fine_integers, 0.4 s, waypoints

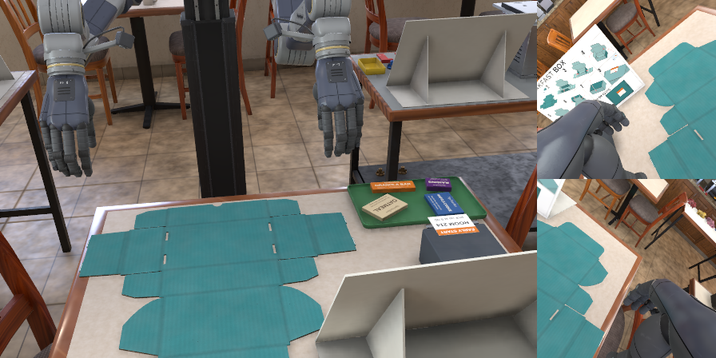R 713 -215 1002, -14 0 -99, 99 0 -14, 70, tips 15 4 124, 21 89 126, 4 90 125, -12 90 122, -27 91 108. L 709 208 999, -14 0 -99, -99 -1 14, 70, tips 15 -4 124, 21 -89 125, 4 -89 125, -12 -90 122, -27 -91 108. Base. Camera 1588 31 1428, -86 7 -50, 10 99 -4
71295,-21474,100189,-21457,-21559,1507,6990,1497,425,12432,2096,8877,12567,408,8953,12536,-1241,8977,12169,-2719,9126,10848,70914,20839,99948,21560,-21370,-1492,6978,1511,-448,12437,2098,-8908,12522,394,-8945,12535,-1241,-8985,12159,-2723,-9128,10847,0,0,0

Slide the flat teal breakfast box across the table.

71335,-21436,90194,-21452,-21558,1504,6965,1510,389,12470,2096,8892,12566,402,8985,12533,-1245,8959,12169,-2718,9187,10853,70947,20843,89966,21558,-21364,-1500,6975,1523,-427,12435,2093,-8903,12494,415,-9005,12536,-1245,-8938,12161,-2722,-9190,10852,1,-5,-1
